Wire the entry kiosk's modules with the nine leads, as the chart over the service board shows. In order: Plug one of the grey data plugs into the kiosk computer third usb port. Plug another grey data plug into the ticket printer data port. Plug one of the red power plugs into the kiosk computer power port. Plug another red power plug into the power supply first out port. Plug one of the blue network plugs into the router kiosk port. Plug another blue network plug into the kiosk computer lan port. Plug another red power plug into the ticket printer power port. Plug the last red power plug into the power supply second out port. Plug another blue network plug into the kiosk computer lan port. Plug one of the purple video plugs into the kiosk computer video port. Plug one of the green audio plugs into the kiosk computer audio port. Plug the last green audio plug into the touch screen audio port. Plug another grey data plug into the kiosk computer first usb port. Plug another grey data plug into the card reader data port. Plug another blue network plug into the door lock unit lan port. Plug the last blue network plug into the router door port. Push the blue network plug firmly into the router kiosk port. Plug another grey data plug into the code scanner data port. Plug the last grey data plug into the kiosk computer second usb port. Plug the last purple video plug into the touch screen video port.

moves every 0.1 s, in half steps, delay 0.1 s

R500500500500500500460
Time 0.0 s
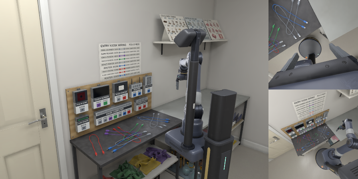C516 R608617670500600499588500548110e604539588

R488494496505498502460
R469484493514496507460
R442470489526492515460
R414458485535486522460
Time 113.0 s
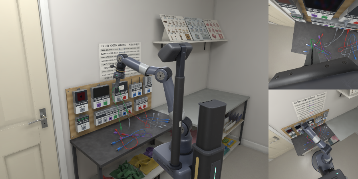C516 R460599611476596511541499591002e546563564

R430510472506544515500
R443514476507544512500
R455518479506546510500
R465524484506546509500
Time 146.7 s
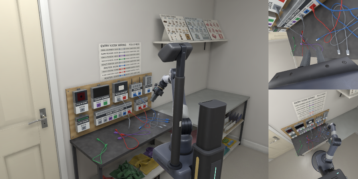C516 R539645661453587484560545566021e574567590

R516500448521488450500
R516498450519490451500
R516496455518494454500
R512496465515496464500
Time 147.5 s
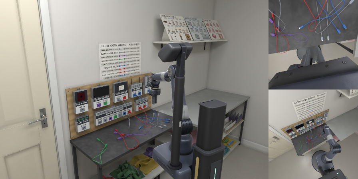C516 R543644647500600500565500576021e570559571

R502500499500500500500
hold
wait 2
R494508502502492504509
R485518506504482505500
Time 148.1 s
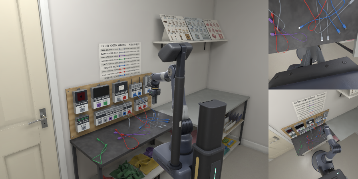C516 R543645647499600500563501578024e570559571

R475530508508468510500
R469538508510456513500
R466544512509450516500
R461546511507448517500
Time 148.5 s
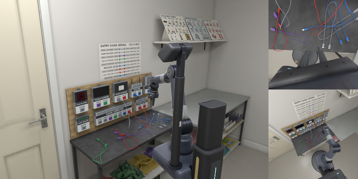C516 R536653649489599504537500593030e569560574

R461546511506448519500
R463544509504448520500
R463546509501448519500
R463546509500448517500
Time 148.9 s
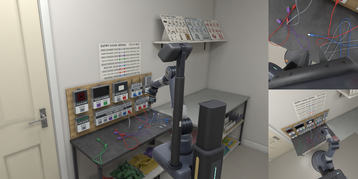C516 R528663652475597499499500600030e566564583

R464544506499446518500
R465544504497446519500
R465544505495448519500
R465546505492448518500
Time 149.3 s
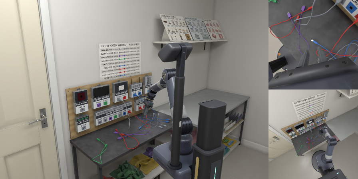C516 R520673653465592484460500592030e562572596

R468550502492448516500
R476556499489448515500
R484562498488450513500
R490568496489452511500
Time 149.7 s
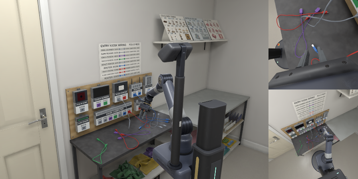C516 R514686654465586463428500569030e557586610

R496558495490462508500
R500542496494474507500
R503522497497488503500
hold
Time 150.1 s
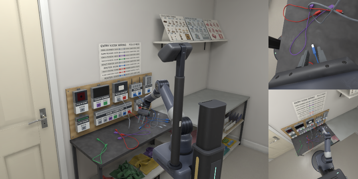C516 R513695653470582451415500553030e553596617

hold
hold
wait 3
R498504496493498505497
R498512494487494510500
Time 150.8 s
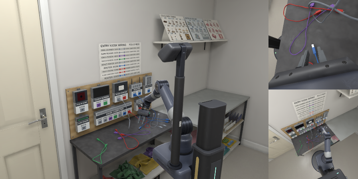C516 R513696653469581450415500552030e553597618

R497528493483494511500
R496538491482496509500
R499536492487498505500
R500526494
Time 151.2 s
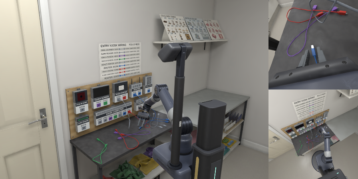C516 R512703651466572439413500549027e553608624

hold
R501502497
R502500499503500501472
hold
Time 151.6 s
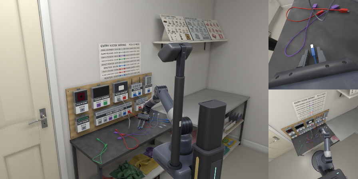C516 R513704651466572439413500549025e553608624

R500500500500500500500
hold
hold
hold
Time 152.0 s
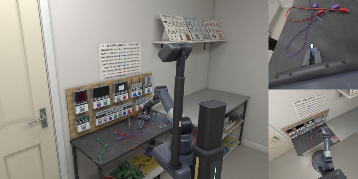C516 R512704651466572439413500549010e553609624

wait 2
R499478498
R499452498
R501416497502502499500
R502396499498508494500
R497410503490520487500
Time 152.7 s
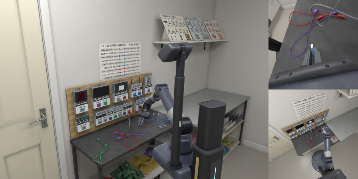C516 R512691651465572440414500551010e554599619

R492438507483530479500
R489470509478536477500
R489490509476540477500
R489500509474540478500
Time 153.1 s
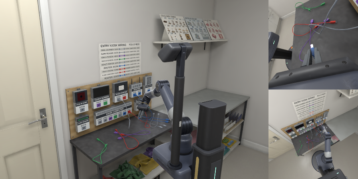C516 R510680653462570439429521568010e555598619

R489498511475540480500
R489498509474540483500
R487498510472540485500
R487498510469540487500
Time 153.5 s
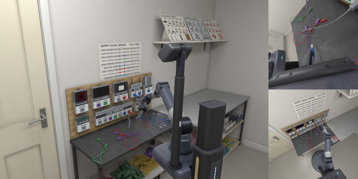C516 R507680655454564439457544579010e556601621

R487498510468540489500
R487498512468540491500
R486498512469540493500
R486498512468538496500
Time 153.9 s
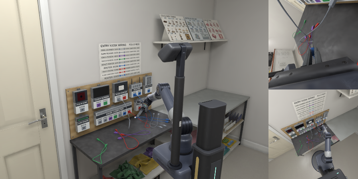C516 R504680658440554441485565574010e558604624

R486496512465540499500
R486496514466540501500
R484496515467540505500
R484496515468540507500
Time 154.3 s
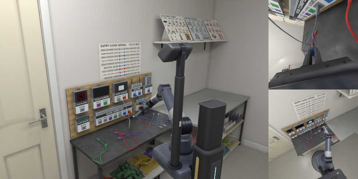C516 R501680661424540449505582557010e561606625

R487496516469540508500
R487494516470540510500
R487494516469540513500
R488494518469540515500
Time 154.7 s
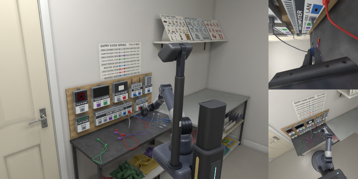C516 R497679665409524467513594533010e563606625

R487496521472538516500
R485498521473538519500
R482504525474538521500
R467520541481530516500
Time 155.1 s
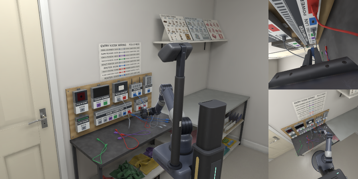C516 R494679670401506492506599508010e562607626

R451534555489520511500
R450526553
R462510539498504501500
R479500522
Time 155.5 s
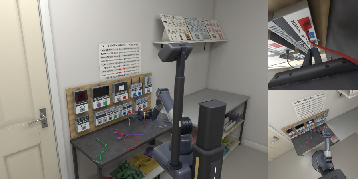C516 R485685681400499504499600501010e556618629

hold
hold
hold
hold
hold
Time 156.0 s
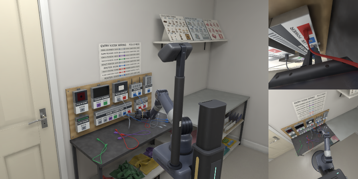C516 R483685683400500505500600500010e555618629

hold
R500498500
R495498504
R491498506
R491498506
R494498507
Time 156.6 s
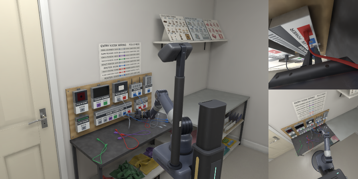C516 R482685684400500505500600500010e555619629

R494498507
R494498507
R494498507
R492498507
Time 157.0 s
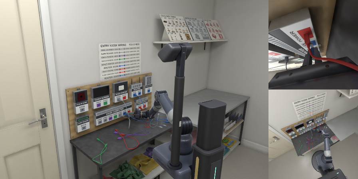C516 R480685686400500505500600500010e554621629

R492498507
R492500507
R493500509
R491500510
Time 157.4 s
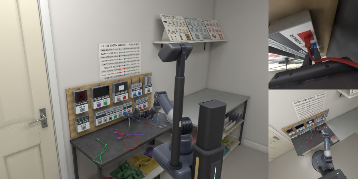C516 R478685687400499504499600500010e553623630

R491500510
R487498512
R486498514
R486500514
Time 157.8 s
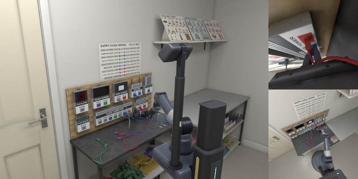C516 R477685688400500503500600500010e553624630

R484500515
R482498518
hold
R498500501500502500500
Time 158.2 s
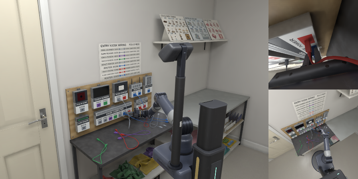C516 R477685688400499502499600500010e553625630

R498500501500504500500
hold
hold
hold
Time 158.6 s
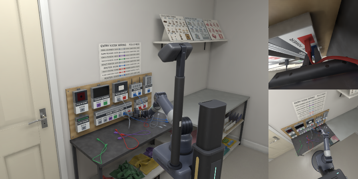C516 R477685688400499503499600500010e553624630

hold
R494500507501504497500
R491500510
R489500511
R491500510
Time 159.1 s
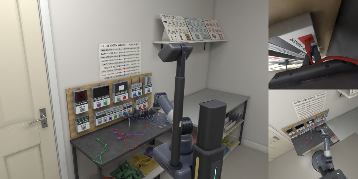C516 R477685688400500502500600500010e553625630

R497500503
R503500497
hold
R503500497500500500500
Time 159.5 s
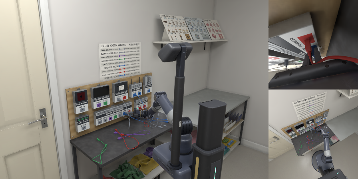C516 R477685688400500504500600500010e553623630

hold
hold
R503500497500500500511
hold
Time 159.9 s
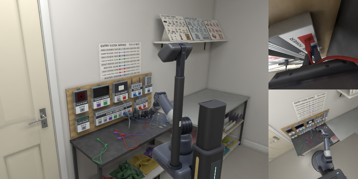C516 R478685688400500504500600500017e553623630

hold
hold
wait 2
R520498485500494500506
R543498472500486500500
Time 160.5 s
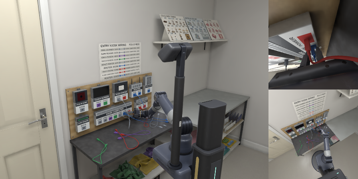C516 R478685688400500504500600500022e554623630

R569494452503480497500
R587492432506478493500
R594488418510484487500
R592486413515490483500
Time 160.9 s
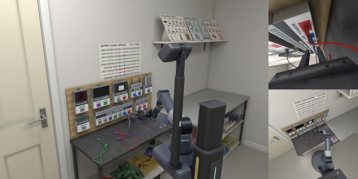C516 R494684676401504490503600503027e563613629

R586482409518494480500
R581482407519498477500
R556486404525502471500
R525490403530504462500
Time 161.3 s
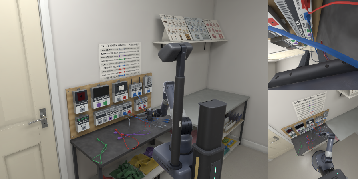C516 R511681656403521490519597516027e572592618

R484496414535506458500
R451502427536508455500
R429506438533510454500
R425504442534510456500
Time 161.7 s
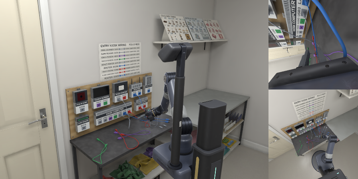C516 R505681639414551505549579537027e563573597

R425502442534510456500
R430502444530512457500
R450502458519508468500
R471504471510504481500
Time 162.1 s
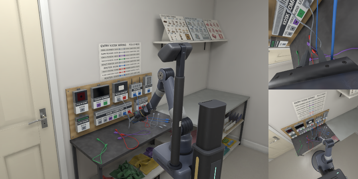C516 R489681630435572526573549548028e552566579

R481506473505504487500
R480506472506504489500
R480504472504504490500
R481506469504504488500
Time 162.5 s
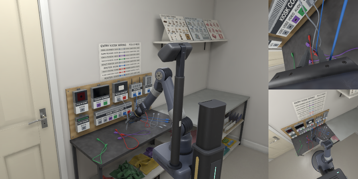C516 R484682629444576532579537550029e548566576

R480506467504504488500
R479506470503506492500
R484504472
R491502473496504500500
